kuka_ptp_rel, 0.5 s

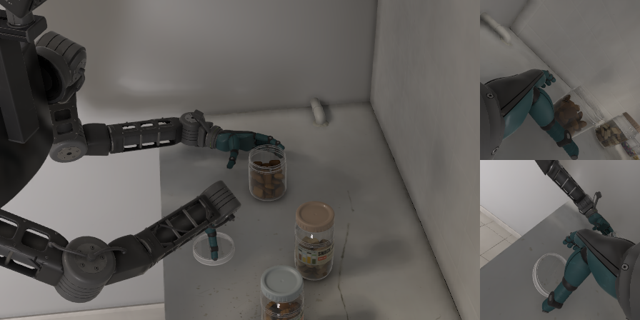R joints 60 -6 -86 63 92 -62 -62, 393 216 46, 0 0 -100, -52 85 0, 96, tips 15 -24 117, 21 118 117, 4 118 119, -13 118 114. L joints -21 12 43 89 111 -48 -10, 410 516 63, 72 -68 -14, -69 -73 1, 96, tips 15 30 112, 21 -123 112, 4 -124 114, -13 -125 109. Torso joints 483. Base. Camera 981 -1034 1349, -29 73 -61, 94 35 -3

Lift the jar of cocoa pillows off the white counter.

R: PTP_REL {A1 -2.50, A2 -1.42, A3 -0.82, A4 -4.61, A5 -0.10, A6 1.55, A7 -3.87}
R: SET_thumb({thumb_x -0.2, thumb_y 2.9, thumb_z 1.0})
R: SET_index({index_x -0.1, index_y -2.7, index_z 1.9})
R: SET_middle({middle_x 0.0, middle_y -4.0, middle_z 2.0})
R: SET_ring({ring_x 0.0, ring_y -3.1, ring_z 3.1})
L: PTP_REL {A1 0.62, A2 0.51, A3 -6.22, A4 1.33, A5 0.29, A6 6.44, A7 -0.34}
L: SET_thumb({thumb_x -0.1, thumb_y -4.2, thumb_z 3.7})
L: SET_index({index_x 0.0, index_y 8.5, index_z 6.0})
L: SET_middle({middle_x 0.0, middle_y 7.1, middle_z 5.0})
L: SET_ring({ring_x 0.1, ring_y 7.9, ring_z 6.1})
SET_torso({t1 -1.5})
